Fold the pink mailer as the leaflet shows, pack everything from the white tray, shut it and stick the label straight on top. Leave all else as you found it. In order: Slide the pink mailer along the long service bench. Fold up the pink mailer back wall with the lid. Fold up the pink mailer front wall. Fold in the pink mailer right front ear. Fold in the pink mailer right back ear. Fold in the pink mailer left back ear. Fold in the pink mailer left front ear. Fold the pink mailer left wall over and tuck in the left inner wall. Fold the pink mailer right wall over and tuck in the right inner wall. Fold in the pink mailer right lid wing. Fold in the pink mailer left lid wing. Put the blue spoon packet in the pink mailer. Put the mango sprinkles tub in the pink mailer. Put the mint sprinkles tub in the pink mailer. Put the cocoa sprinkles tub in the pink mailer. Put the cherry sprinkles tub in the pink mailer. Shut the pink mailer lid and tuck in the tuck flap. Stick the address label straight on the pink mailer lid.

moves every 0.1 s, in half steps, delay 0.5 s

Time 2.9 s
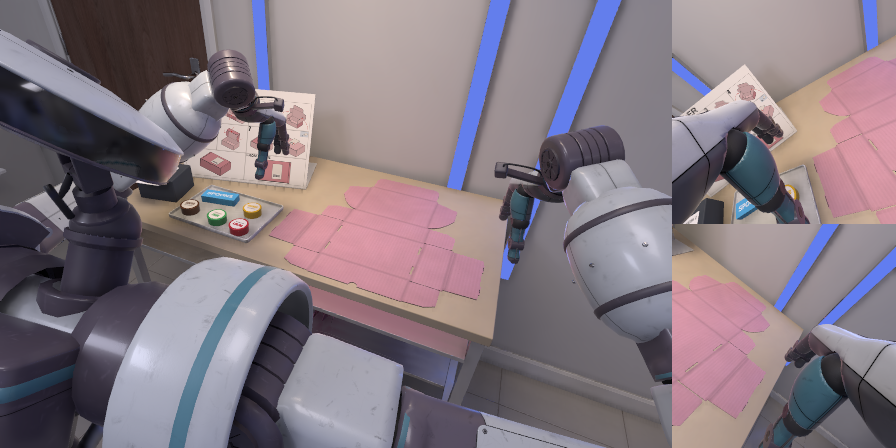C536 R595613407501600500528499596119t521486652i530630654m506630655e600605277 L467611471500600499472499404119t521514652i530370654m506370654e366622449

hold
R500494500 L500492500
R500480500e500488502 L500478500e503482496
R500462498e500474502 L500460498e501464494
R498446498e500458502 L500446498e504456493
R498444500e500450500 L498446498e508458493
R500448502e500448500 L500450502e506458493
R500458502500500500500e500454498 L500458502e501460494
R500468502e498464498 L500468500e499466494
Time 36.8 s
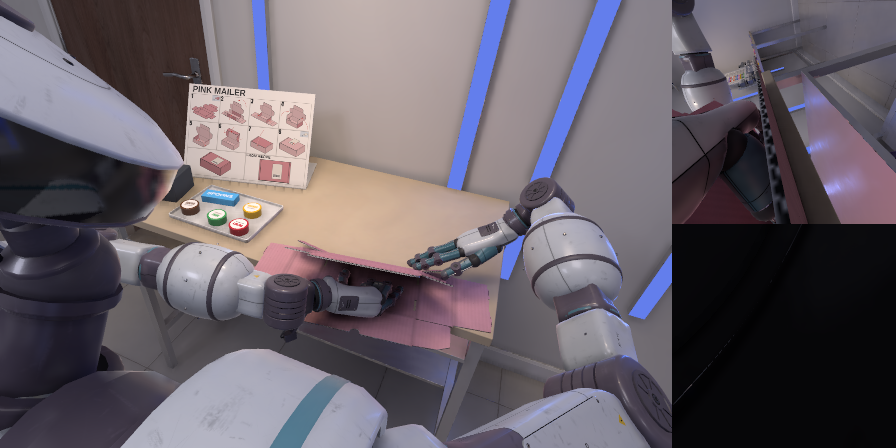C536 R587658419495600499400495507038t573628591i535682613m506689626e594618316 L530659413536533587407502537077t519510652i522379655m508445593e377634406

hold
Ri508485514
Ri508485514
Ri508485515
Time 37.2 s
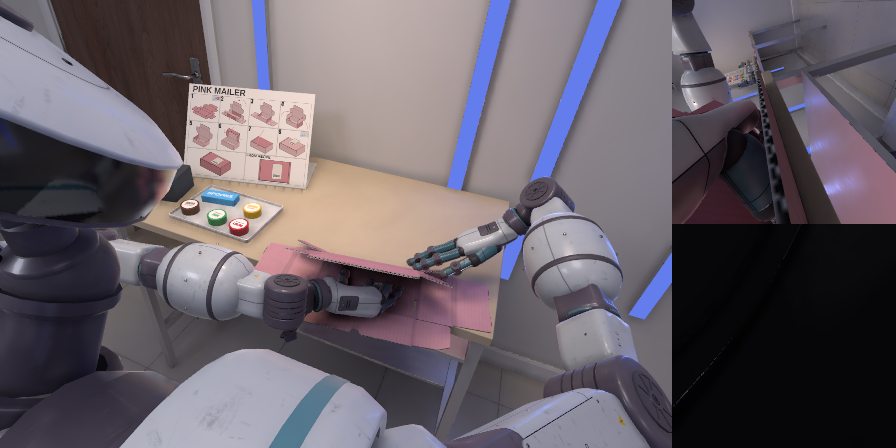C536 R586658419495600499400495508037t573628591i536681615m506689626e594618316 L529659413536533587407502537077t519510652i522379655m508445593e377634406

hold
Ri508485515
Ri508484516
hold
Ri507483516
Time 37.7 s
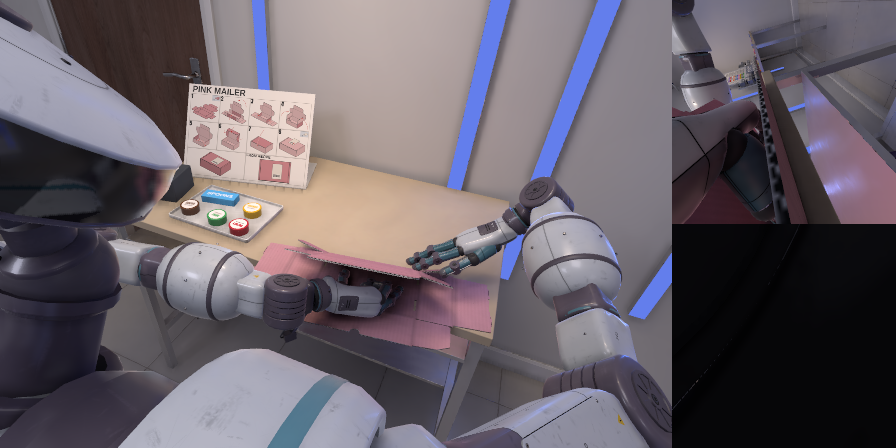C536 R586658420494600499400494508036t573628591i537679617m506689626e594618316 L529659413536533587407502537077t519509652i522378655m508445593e377634406

Li506509502
hold
Ri507483516
Li506510503
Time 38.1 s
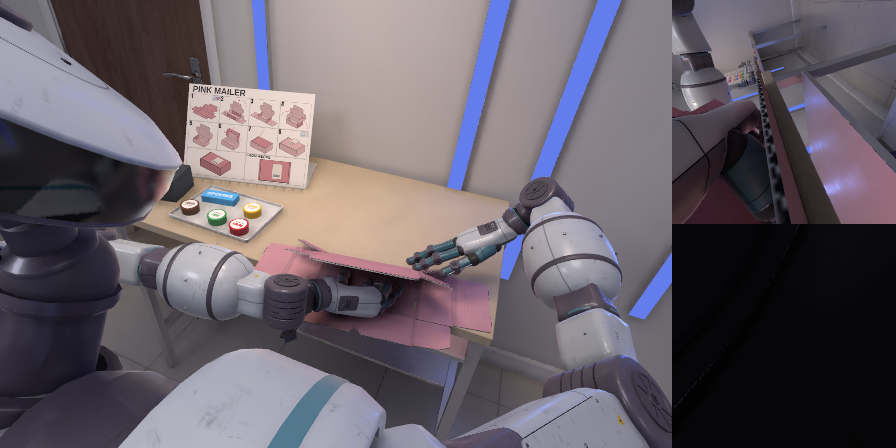C536 R586658420494600499401494508036t573628591i538679618m506689626e594618316 L529659413536533587407502537077t519509652i522379655m508445593e377634406

hold
Ri507483516
Ri507482516 Li506509502
hold
Li506508502
R506520501502494488500i507482516
R508512512502494500500
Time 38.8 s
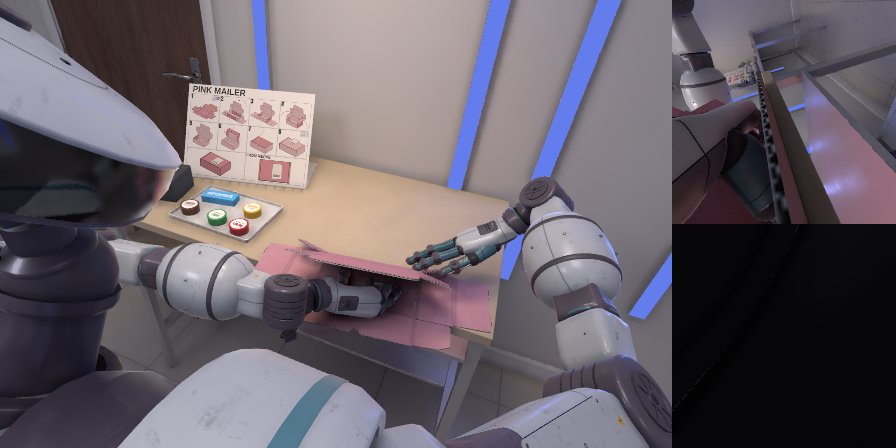C536 R586658420494600499401494508035t573628591i538678619m506689626e594618316 L529659413536533587407502537077t519509652i522379655m508445593e377634406

R510504520502496511500
R511506525503500513500e491492525
R511508527504504511500i504491508
R514504530503508507500i503493506
R517498534502510500500i501495504
R519496539502510498500i499499501 Li506509502
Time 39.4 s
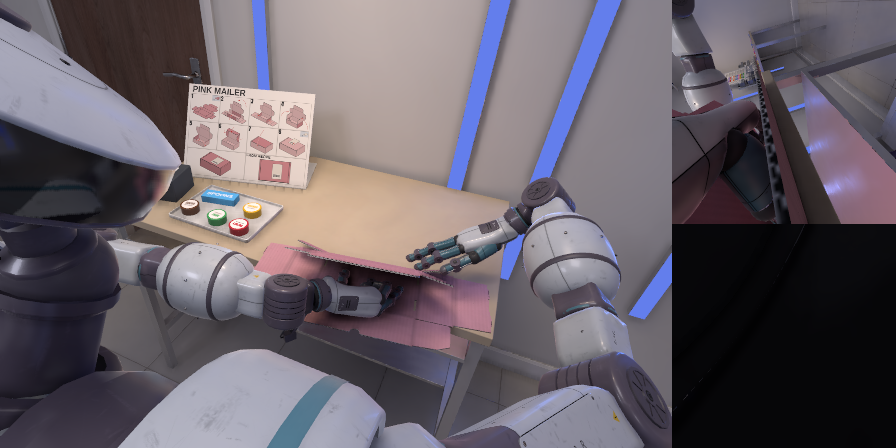C536 R586657421489599499401489508032t573628591i541671625m506689626e593618318 L529659413536533587407502537077t519509652i522378655m508445593e377634406

R519498539502510500500i497503498
R523496537502512502500i493509493
R522494533502512502500i493511491 Li506510503
R514498521i495511490 Li506509503
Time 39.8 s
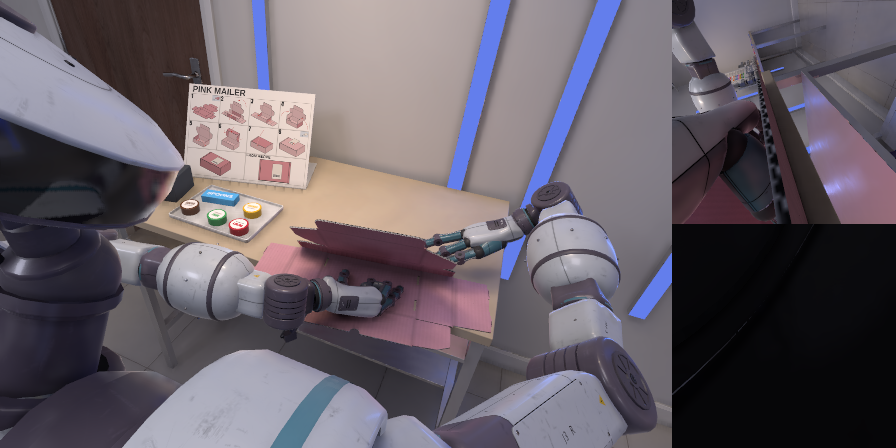C536 R588657426479598502403479513026t573628591i545660635m506689626e591617323 L529659413536533587407502537077t519510652i522379655m508445593e377634406

Ri499509490
Ri500507493
R502504500 Li506508502
Li506507502
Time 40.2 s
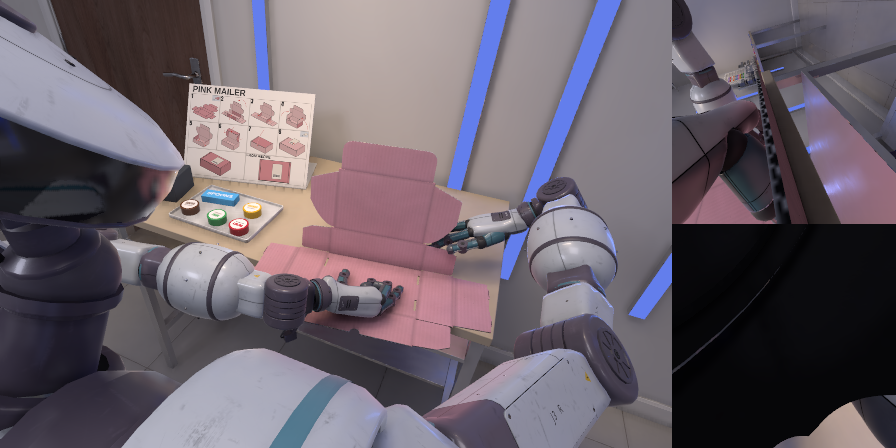C536 R592656434478597504405477521029t573628591i540665632m506689626e588614330 L530659413536533587407502537077t519510652i522379655m508445593e377634406

Ri500501499
Ri500502498 Li506506502
hold
Li506505501
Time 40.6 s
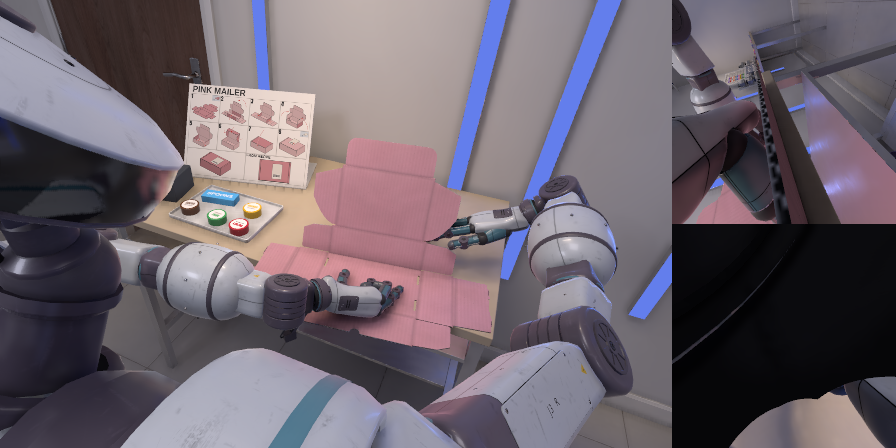C536 R593655436478597505405478522035t572628591i538677620m506689626e587612332 L529659413536533587407502537077t519510652i522379655m508445593e376634406

hold
Li506504501
Li506506502
R521510498498502500500
R559524490498502498500
R587524475496508489500 Li506508502
